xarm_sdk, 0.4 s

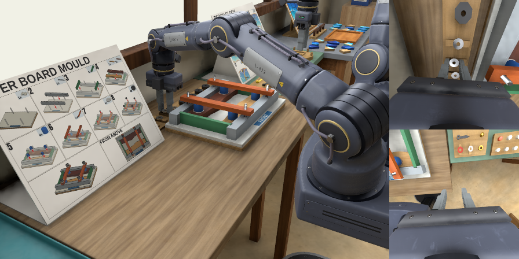R 331 -425 192, 0 0 -100, 0 -100 0, 36. L 646 -21 34, -1 0 -100, -100 0 1, 23. Base. Camera 5 892 515, 45 -77 -45, -86 -50 0
right.set_servo_cartesian([331.3, -424.5, 192.1, -179.9, 0.1, 0.2])
right.set_gripper_position(281)
left.set_servo_cartesian([645.9, -20.9, 34.1, 179.7, 0.1, -90.1])
left.set_gripper_position(177)
base.move(0.0, 0.0, 0.0)

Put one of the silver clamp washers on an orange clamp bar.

right.set_servo_cartesian([331.0, -424.5, 192.4, -179.9, 0.1, 0.2])
left.set_servo_cartesian([630.6, -26.6, 114.9, 179.7, 0.0, -90.1])
left.set_gripper_position(1)
base.move(0.1, 0.0, 0.0)
